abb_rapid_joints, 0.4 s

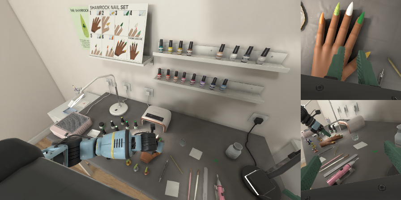R joints -16 47 11 92 -36 61 -102, 345 -383 162, 57 82 -7, 82 -57 -9, 110. L joints 52 30 -72 102 22 -77 -114, 466 120 66, 47 -2 -88, -4 -100 0, 22. Torso joints 504. Base. Head 19 38. Camera 113 28 692, 75 26 -61, 32 -95 0
T_ROB_R: MoveAbsJ [-15.9,47.4,10.9,92.1,-35.5,61.4,-102.1], vmax, fine, tool0;
T_ROB_R: g_MoveTo 110.0;
T_ROB_L: MoveAbsJ [51.6,30.2,-71.7,102.3,22.4,-76.7,-114.0], vmax, fine, tool0;
T_ROB_L: g_MoveTo 22.0;
Set_torso [504.4];
Set_base [0.0,0.0,0.0];
Set_head [18.9,37.8];

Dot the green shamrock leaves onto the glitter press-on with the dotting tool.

T_ROB_L: MoveAbsJ [47.7,25.4,-77.5,107.0,13.5,-79.8,-110.0], vmax, fine, tool0;
Set_base [0.0,0.2,0.0];
Set_head [18.8,37.9];
